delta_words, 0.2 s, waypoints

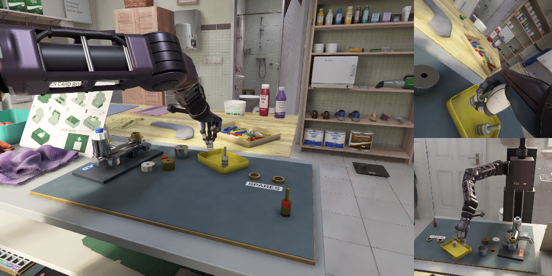R 6 262 822, 11 99 7, 52 -12 85, 14, tips 12 25 104, 20 52 105, 5 52 105, -9 36 47, -18 35 43. Base. Camera 1155, 0 30 95, 100 1 0

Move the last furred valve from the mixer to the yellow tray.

R right 13 down 20 near 2 tipaway 0 close 14t502516495i498492497m500493497r500500500l500500500 B500500500
